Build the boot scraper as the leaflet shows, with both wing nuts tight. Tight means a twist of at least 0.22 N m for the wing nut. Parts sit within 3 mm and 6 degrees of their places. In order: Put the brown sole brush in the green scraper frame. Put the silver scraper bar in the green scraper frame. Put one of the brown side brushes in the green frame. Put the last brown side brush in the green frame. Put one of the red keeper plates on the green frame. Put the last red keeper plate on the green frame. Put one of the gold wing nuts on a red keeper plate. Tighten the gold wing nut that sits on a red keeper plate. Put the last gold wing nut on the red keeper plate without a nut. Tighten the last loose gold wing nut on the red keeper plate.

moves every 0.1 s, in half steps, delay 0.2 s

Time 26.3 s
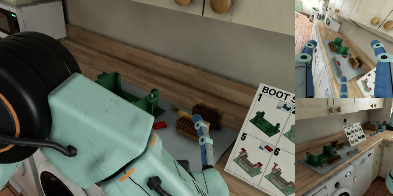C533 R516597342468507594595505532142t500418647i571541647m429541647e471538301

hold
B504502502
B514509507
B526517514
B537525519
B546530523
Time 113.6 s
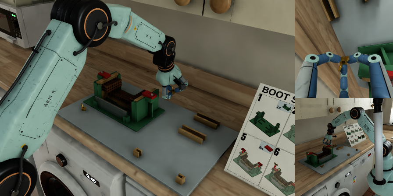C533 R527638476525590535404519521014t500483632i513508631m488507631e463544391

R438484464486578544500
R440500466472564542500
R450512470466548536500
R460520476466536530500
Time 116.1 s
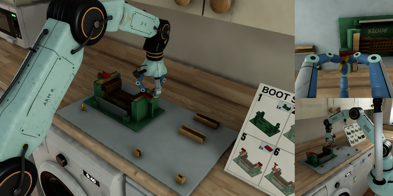C533 R508638465499600499489501599014t500483632i513507631m489507631e463547396

R502502500500608502500
R502502500498606500500
R502502500498606500500
R502502500500606500500i496499498m501497499
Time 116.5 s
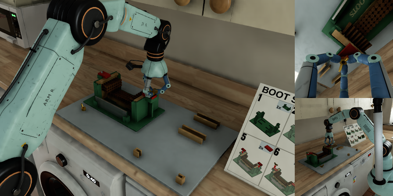C533 R508638465498600500556501583014t500483632i513507631m489507631e463547396

R502502498500608500500
R500502498498606500500
R500502500498606502500
R500502500500606500500
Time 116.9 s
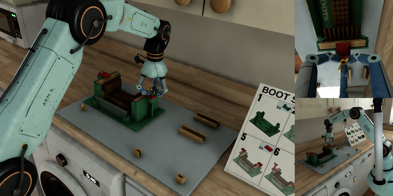C533 R509638464499600500600501508014t500483632i513507631m488507631e462547395

R500502498500608500500
R500502500500606500500
R500502500498606500500
R500502500498606500500
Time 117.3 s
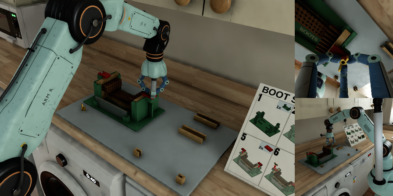C533 R508638464500600501576501435014t500483632i512507631m488507631e462546395

R500502500500598500500
R500502500500562500500
R500502500500524500500
hold
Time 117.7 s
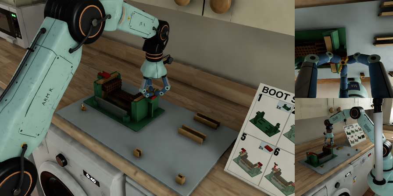C533 R508638464500600501520501402014t500483632i512507631m488507631e462546395

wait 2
Rt500502499i499499499m501498499
R500500500t500499500i499500500m501500500
R500498500t500498500i502501500m498501500
R500496500t500496500i504502500m496502500
R500490500t500490500i510506500m489506500
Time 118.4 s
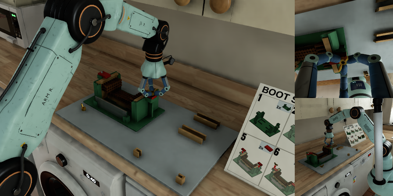C533 R508638464500600501518501402016t500482632i513507631m487507631e462546395

R500484500t500485504i520512510m479512510
R500486500t500479512i526515515m474515515
Rt500470513i528516512m473516512
Ri518511506
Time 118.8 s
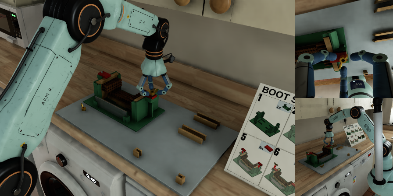C533 R508635464500600501518501402056t500465638i532518641m467519641e461545394

hold
hold
Rt500496501i504502501m496502501
Rt500489502i510505502m490506502
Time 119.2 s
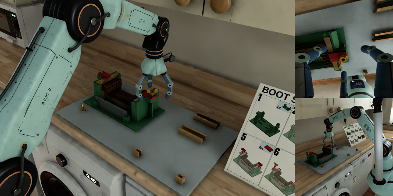C533 R508635464500600501518501402099t500442647i549529647m450529646e461545394

Rt500483501i516509501m484509501
Rt500481499i517510499m484509499
Rt500489499m489506499
Rt500493499
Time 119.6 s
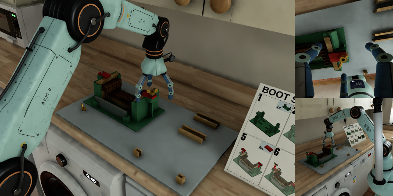C533 R508635464500600501518501402135t500424648i566538648m435538648e461545394

Rt500496499
Rt500499500
R500500498
R506498484498500500500t500501500
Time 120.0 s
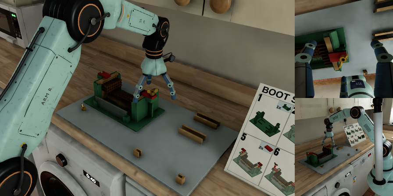C533 R508635464500600501518501402142t500417647i571541647m429541647e461545394

R512496464
R516494450498500500500
R518492446
R514494456498500500500
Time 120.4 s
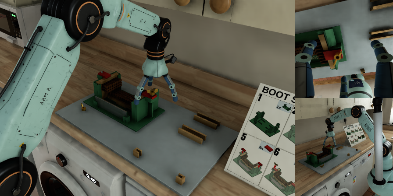C533 R510634457500600500518500402142t500418647i571541647m429541647e461542391

R512496468
R522498472
R532500468
R522502458
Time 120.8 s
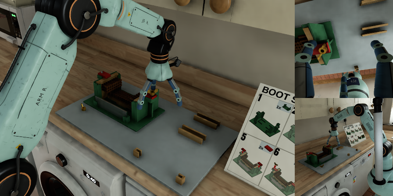C533 R514633449500600499518499402142t500418647i571541647m429541647e461540386

R500500452
R474500460t500503501
R456500476
R450500502t500504502
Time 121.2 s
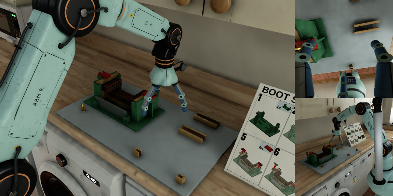C533 R515633440500600499518499402142t500416646i571541647m429541647e460536381

R456500528
R480500546
R506500552t500497499
R532502538t500495498
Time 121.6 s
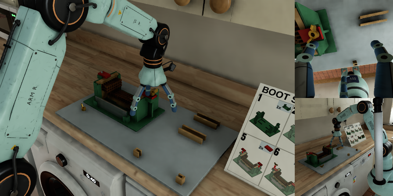C533 R507633444501600499518499402142t500423649i571541647m429541647e457535382

R546502520t500494498
R548500492t500495498
R540500468
R516502452
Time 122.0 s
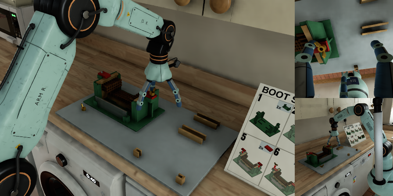C533 R514633449500600499519499402142t500416646i571541647m429541647e462540386

R490502450
R464500464t500504501
R450500484t500505502
R450500512
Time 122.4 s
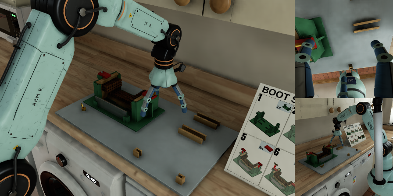C533 R515634440501600499518499402142t500414645i571541647m429541647e461537382

R464500538
R490500550
R516502550t500497499
R538502530t500496499
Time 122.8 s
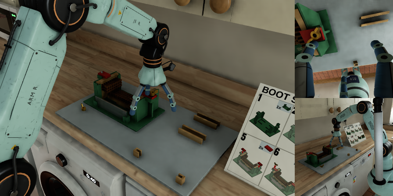C533 R507634445501600499518499402142t500422648i571541647m429541647e457536383

R550502508t500495498
R544500482
R530500460
R504500452
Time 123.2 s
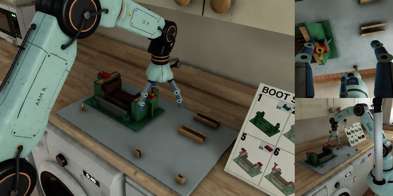C533 R515634448500600499519499402142t500415645i571541647m429541647e462540386

R480500454t500504501
R460500472t500505502
R446500494t500505502
R454500524
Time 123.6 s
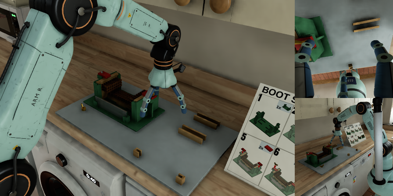C533 R513634439500600499518499402142t500416646i571541647m429541647e459535380

R472502544
R502502550
R526502544t500496499
R542500522
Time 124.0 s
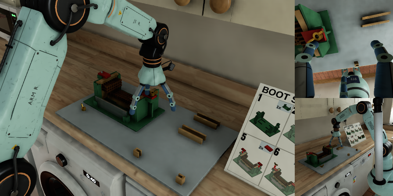C533 R507634446501600499518499402142t500422648i571541647m429541647e458537384

R550500498t500496499
R540500472t500497499
R522500454
R494500452t500502501
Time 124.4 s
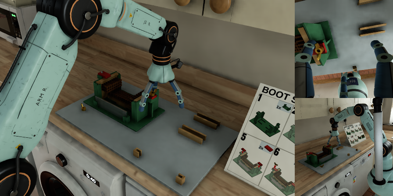C533 R516634447500600499519499402142t500415646i571541647m429541647e462540386

R470500458t500504501
R462502480t500505502
R462500500t500504501
R476500508
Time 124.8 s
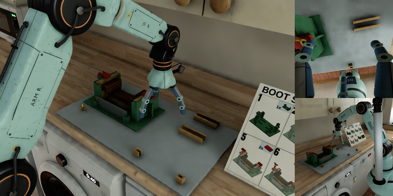C533 R513634439500600499518499402142t500416646i571541647m429541647e460536381

hold
hold
R500500500t500497500
R500498500t500502500i496498500m504498500
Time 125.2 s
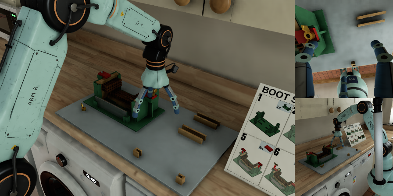C533 R509634440500600499518499402142t500421647i571541647m429541647e457535380

R500480502500496500500t500510499i490494500m510494500
R500462504500490500500i490494500m509495500
R498470506500474500500t500509499i491495499m509495499
R498488510500454500500t500506499i491495499m509495499
R498500516498432500500t500506500i491494500m509495500
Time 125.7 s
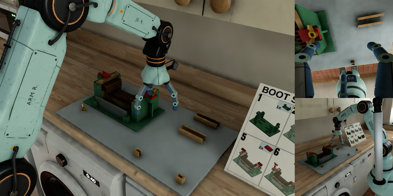C533 R509629440500600499524499403124t500430647i560535647m439535647e456534379

R496502520498416500500t500506500i490494500m510494500
R496500522500406502500t500507500i489494500m510494500
R496500522500402502500t500507500i490494500m510494500
R496500522500400502500t500508500i490494500m510494500
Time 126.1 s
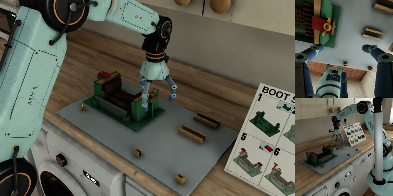C533 R509629444501600498570498429101t500438647i549528647m450528647e457535381

R496500524500400502500t500508500i490494500m510494500
R496500524500400500500t500509500i490494500m510494500
R496500524500398500500t500508500i490494500m511494500
R496500524500398502500t500512500i490494500m511494500
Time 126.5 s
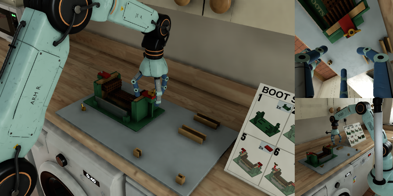C533 R508629448500600498599500486078t500447646i538522647m461522647e457537384

R496500524500400502500t500512500i489494500m511494500
R496502524500400502500t500512500i490494500m510494500
R496500522500402502500t500512500i495497500m505497500
R496500522500402500500t500512500i496498500m504498500
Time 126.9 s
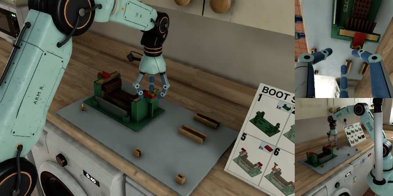C533 R507629454500600498581501558050t500460647i526515647m474515647e458539387

R496500524500400500500t500504500i497499499m503498499
R494500524500400502500t500506497i488493495m513493495
R496500524500402502500t500502499i498499499m502499499
R496500520500412502500t500508498i493496497m507496497
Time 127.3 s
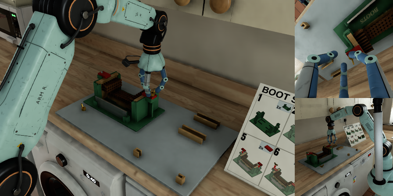C533 R506629459501600498512502599031t500473646i519511646m481511646e459542391

R498502516500426500500t500500502i505503503m494503503
R498504512502446500500t500497502i504502502m497502502
R498510508500464500500t500499501i506503502m495503502
R498522504500482500500
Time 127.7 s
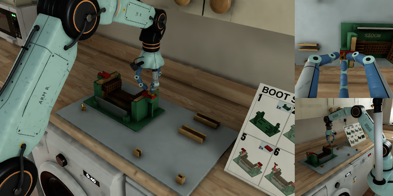C533 R506629463500600498457502590019t500479645i513508644m486508645e459543393

R500532502t500502500
R500524500
hold
hold
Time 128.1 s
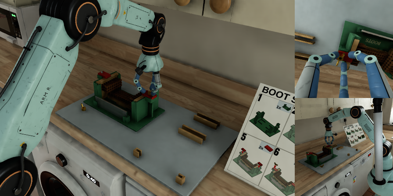C533 R505634464500600498442502582028t500478646i519511646m482511647e460545395

hold
hold
R502498504502544502500
R502498508502588502500
R504498510500606502500
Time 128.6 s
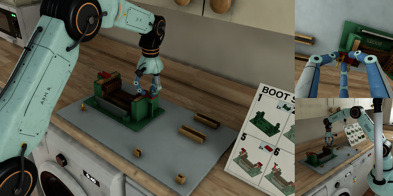C533 R505634464500600499446501584028t500478646i519511646m481511647e460545395

R504498510500606500500
R506500508500608500500
R508502506500606500500
R508500504500606500500m499499500
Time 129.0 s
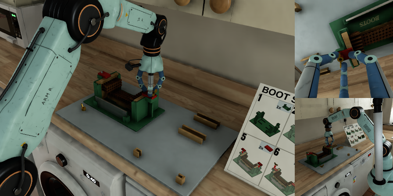C533 R506634466499600500511500599028t500477647i519511646m482511647e461546396

R508500504500606500500m498499500
R510500502500608502500
R510500500500604502500t500503499m497497500
R508500500498590500500
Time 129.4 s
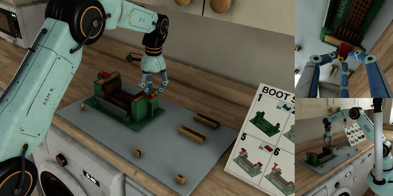C533 R508634467500600500579500562029t500476647i519511646m483513646e462547396

R506500500500576500500m494496501
R504502502500560500500t500506498m493496501
R502502502500544500500t500508498m492495502
R502500506500526498500m490493502
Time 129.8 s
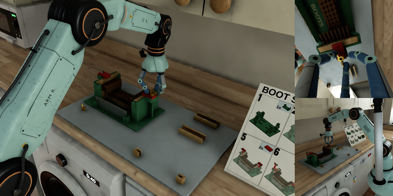C533 R510634466499600500600501494030t500473648i519511646m487516645e463548396

Rt500510497m488492502
Rm487491502
Rt500511496m486490502
R502502508502498500500t500512496m485489502
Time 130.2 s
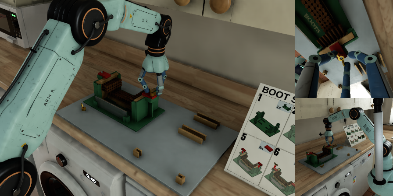C533 R510634465499600499598501480030t500474648i519511646m488518645e463548396

R500502508502472500500t500513496m484488502
R498500510502448498500m483488502
R496496508502446498500t500513495m485488502
R496488504500460500500m486487501
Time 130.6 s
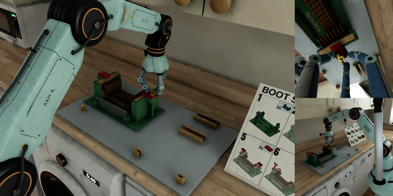C533 R510634466499600500600501496030t500476648i519511646m484515646e463548397

R498476502500478500500m489487500
R500466500t500510496m492489499
R500472498m494489498
Rt500504498m497490498
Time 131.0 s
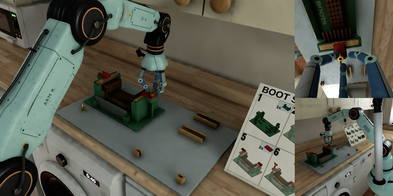C533 R509631467500600500598500522031t500479647i519511646m475512649e462547396

Rt500493502m506502499
Rt500491503m509506499
Rt500493503m507506500
Rm505506500
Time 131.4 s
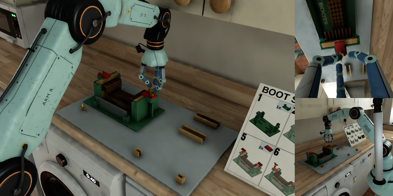C533 R509629467500600500598500521027t500483644i519511646m474504647e462547396

R496496500506500498500t500497501i501501500m502505500
R488490500518500492500
R476486498528500486500t500498500i501501500
R464486496536498482500
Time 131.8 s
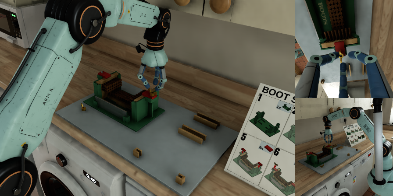C533 R509628467500600501598500521028t500478647i519511646m480510647e461546395

R456492496542498480500
R450498498542496480500
R436502504540494480500
R420504514538488480500
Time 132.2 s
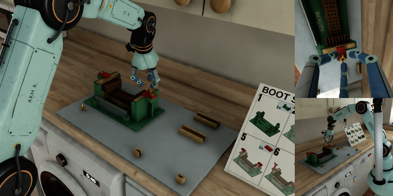C533 R502626468513596526596482519031t500476647i520512646m480512646e451533382

R406508522528484484500
R392514528512480492500
R386524528500480498500
R384538524494480502500
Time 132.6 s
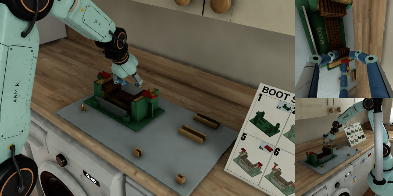C533 R486626471522583551591463520031t500476647i520512646m480512646e442527372

R390552516488480504500
R396562510480482506500
R408566506470484508500
R426558504462486508500
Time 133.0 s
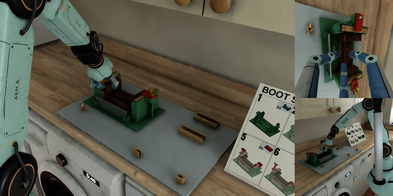C533 R459636477514586550586465536031t500476647i520512646m480512646e438529379

R440550502456488508500
R450542502454488510500
R462534502456490510500
R470530500462492508500
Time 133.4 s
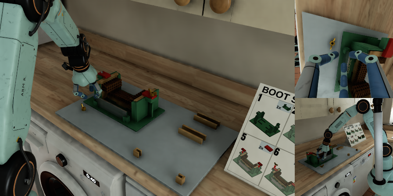C533 R443648477505597524584483552031t500476647i520512646m480512646e436536393

R482522500474496504500
R492510500488498502500
hold
hold
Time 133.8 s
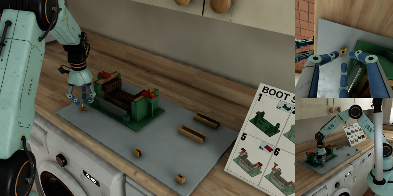C533 R437654476500600501582499558031t500476647i520512646m480512646e435543402

hold
hold
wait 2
R500512502
R500524504500500498500
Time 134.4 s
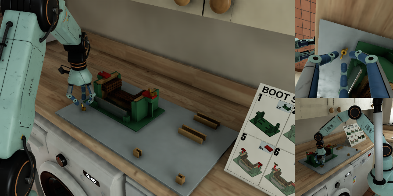C533 R437654476499600500581500558031t500476647i520512646m480512646e435543403

R500532502
R500534500
R500528500
R500518500
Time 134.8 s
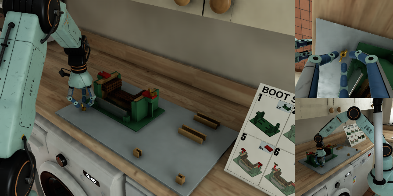C533 R437659477500600500581500558031t500476647i520512646m480512646e435546406

hold
hold
hold
Rt500505500i492495500m504498500
